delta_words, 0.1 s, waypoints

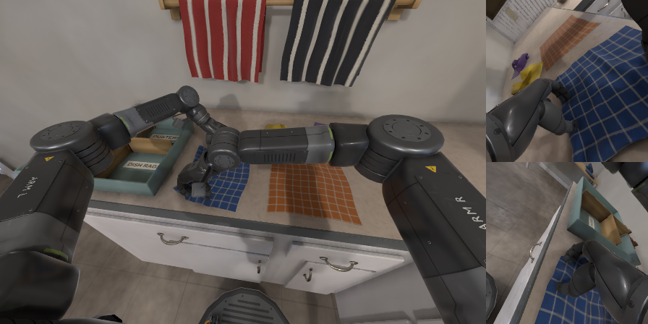R -141 415 289, -1 100 0, -96 -1 30, 49, tips 15 14 125, 23 79 126, 6 79 126, -10 40 66, -21 39 60. L -90 415 486, 0 100 1, -98 -1 20, 48, tips 15 -15 125, 24 -78 125, 6 -79 125, -10 -40 66, -21 -39 59. Base. Head 8 42. Camera 430, 0 69 72, 100 0 0

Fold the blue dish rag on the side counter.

R right 1 down 4 tipaway 0 close 34t502524495i499486498m500488497r500500497l500500497 L left 1 down 4 away 1 tipaway 0 close 31t501479496i499511499m500511498r500500497l500500498 B500500500 E502500
